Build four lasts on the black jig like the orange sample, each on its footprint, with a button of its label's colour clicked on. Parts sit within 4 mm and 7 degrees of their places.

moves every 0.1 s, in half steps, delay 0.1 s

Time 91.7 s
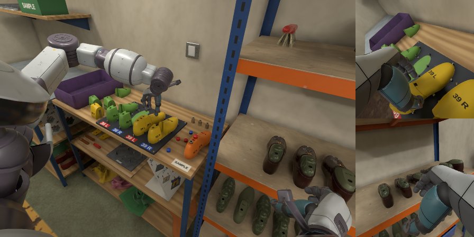C534 R582605317501572570597481518080t521508653i530608655m506608654e528592163 L473630462498600499563501422044t522472652i529408654m506407654e379553454

L599500519502564499500t500500501i500502500e538486498
L599502519503564498500t501486498i500510499m500504499e535490498
L599502519503564498500t500501500i501500500m500500501e529498499
L599500519503564498500t500502501i500500501m500503501e521524505
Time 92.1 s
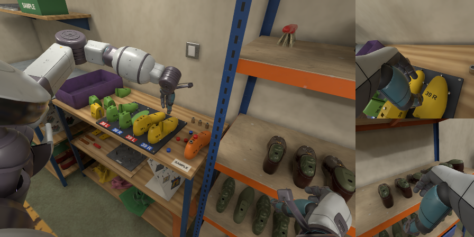C534 R582605317501572569597481518080t521508653i530608655m506608654e528592163 L496629466497600501517502402039t522469652i530411654m506408654e390549454

L599500519502562496500t499502501i500501501m500504501e521526505
L597504520502562496500t500494499i500504499m500502499e519520503
L600500521502564496500t502476494i500515496m500507497e524506500
L600502521502564496500t500498500i500503500m500503500e524508500
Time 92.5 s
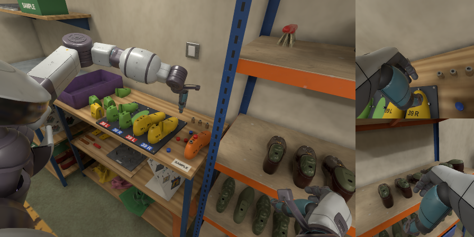C534 R582605317501572569597481518080t521508653i530608655m506608654e528592163 L514629469498600503479502402036t522469653i530413654m506411654e395552454

L600506521501564494500t499503501i500500501m500503501e529510499
L596520518501560494500t499506503i500499502m500502502e534520500
L580542517501550494500t500502500i500500501m500501500e534524500
L560564512500538497500t501486497i500509498m500505499
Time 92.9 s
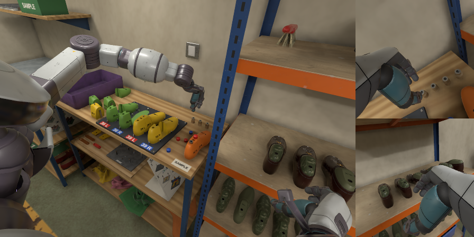C534 R582605317501572570597481518080t521508653i530608655m506608654e528592163 L534631473500600503440503420029t521466653i530417654m506416655e402553454

L532566507500522497500t500499500i500501500m500502500
L514550502t500494499i500505499m500502499
L501526502500502497500t499506502i500497501m500500501
Lt500505501
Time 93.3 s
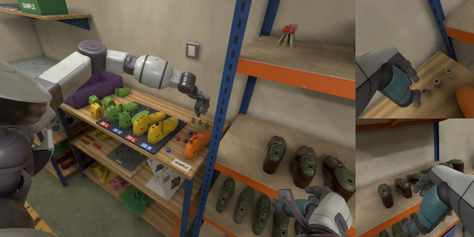C534 R582605317501572569597481518080t521508653i530608655m506608654e528592163 L540643474501600503430503429019t522460652i530422654m506419654e407559454

L500502500
hold
L500502500
hold
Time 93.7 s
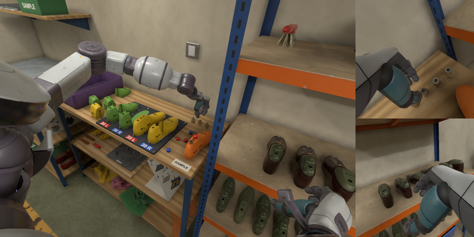C534 R582605317501572570597481518080t521508653i530608655m506608654e528592163 L540643474501600504430504429026t521465653i530419654m506419655e407560454

hold
L498500501
hold
hold
hold
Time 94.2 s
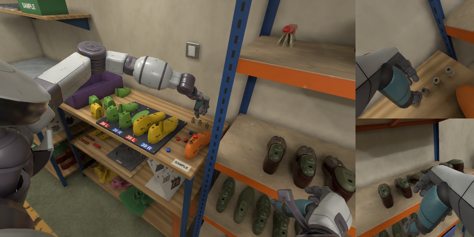C534 R582605317501572570597481518080t521508653i530608655m506608654e528592163 L540643474502600504430504429026t521465653i530419654m506419655e407560454

L500516497
L500534497m500501499
L499546498t500499500i500501500e506516501
L501544502t500498500m500502500e506514501
L500534500t500497500i500502500m500501500e506510501
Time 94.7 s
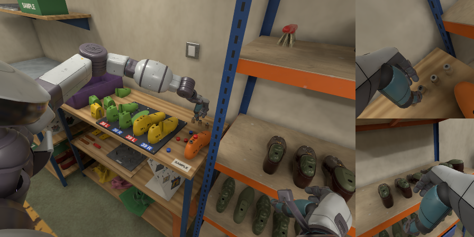C534 R582605317501572570597481518080t521508653i530608655m506608654e528592163 L539648474501600503430503429025t521465653i530419655m506419654e408562454

L500522500t500499500i500501500
hold
hold
Lt500499500i500501500m500501500
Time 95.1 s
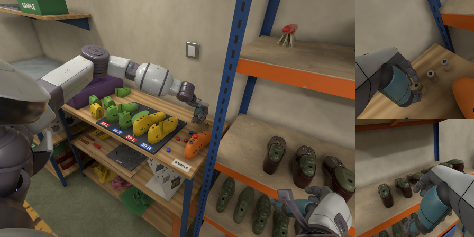C534 R582605317501572570597481518080t521508653i530608655m506608654e528592163 L540654474501600503430503429022t522463653i530421655m506421654e409564454

L500500500t500496500i500505500m500504500
Lm500504500
Lt500496500i500505500m500505500
Lt500496500i500502500m500504500
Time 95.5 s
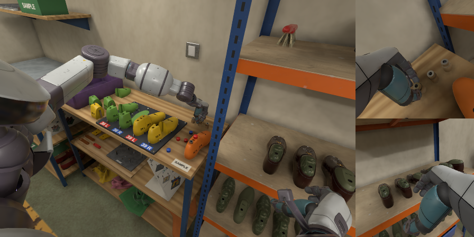C534 R582605317501572570597481518080t521508653i530608655m506608654e528592163 L540653474502600504430504429015t522460653i530425655m506424654e409564454

Lt500499500m500499500
Lt500495498i500504498m500499499
Lt501491497i500507497m500501499
Lt501490497i500508497
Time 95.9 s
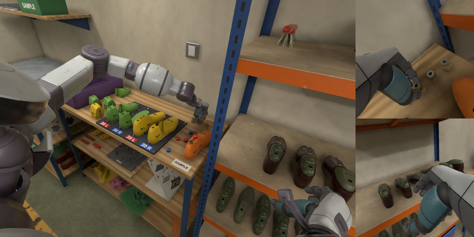C534 R582605317501572570597481518080t521508653i530608655m506608654e528592163 L540653474502600504430504429012t521458653i530426654m506426654e409564454

hold
Lm500501500
hold
Lt503491498i499508498m500501500
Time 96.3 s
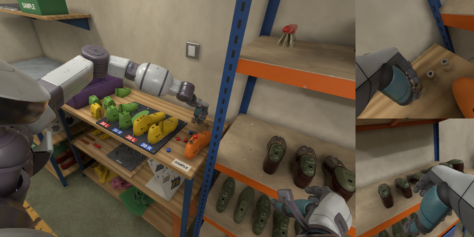C534 R582605317501572570597481518080t521508653i530608655m506608654e528592163 L540654474502600504430504429011t520458652i530426654m506428653e409564454

L500496500
L500480500
L500456500t502491498i500510497m500501500
L496426498499502498500e484468499
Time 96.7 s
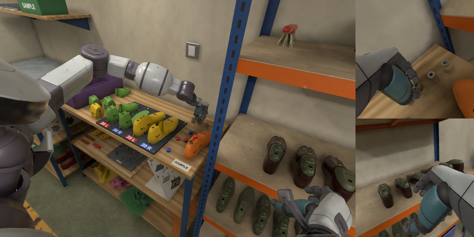C534 R582605317501572570597481518080t521508653i530608655m506608654e528592163 L540651474502600504430504429010t521457653i530425655m506428653e409563454

L489404495499506498500e470460499
L469396490500518500500e442460501
L444402483500530500500
L415428476500544500500
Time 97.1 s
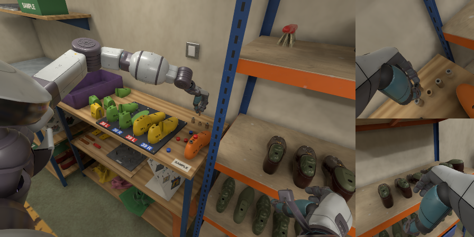C534 R582605317501572570597481518080t521508653i530608655m506608654e528592163 L536632473502600504424504435010t521457653i530426655m506429653e402556454

L397458472498554501500
L387484471498560501500t503490497e365528499
L388496469497562500500e371534493
L387502467497562500500e382538488
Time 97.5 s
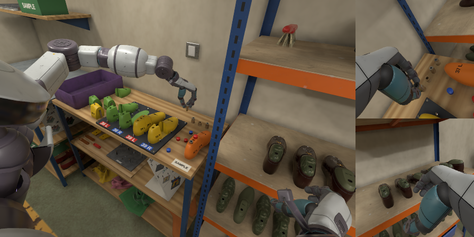C534 R582605317501572570597481518080t521508653i530608655m506608654e528592163 L515624467504600503405504468009t521457653i530426655m506429653e377558455

L388502466498562501500e393536482
L388504466498562501500
L387504467497562502500
L388502469497562502500
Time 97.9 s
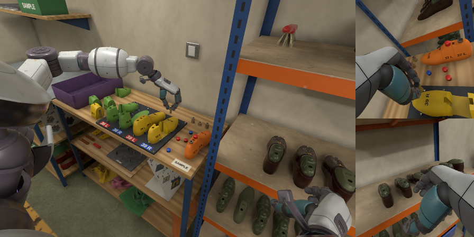C534 R582605317501572570597481518080t521508653i530608655m506608654e528593163 L493624460505600501401505510009t521457653i530426655m506429653e354566452

L388502469497562502500
L389502467497562502500
L389502467497562502500
L395504468497558502500
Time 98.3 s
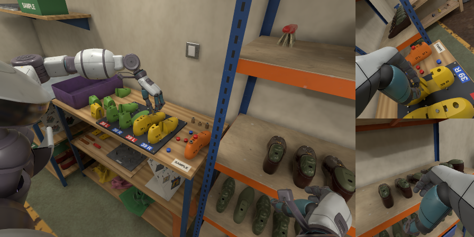C534 R582605317501572570597481518080t521508653i530608655m506608654e528592163 L470624453505600499414505551009t521457653i530426655m506429653e339573447

L408506474498550504500
L437514483498536504500t504491498i499510497
L466524490498520504500
L488520496498508504500
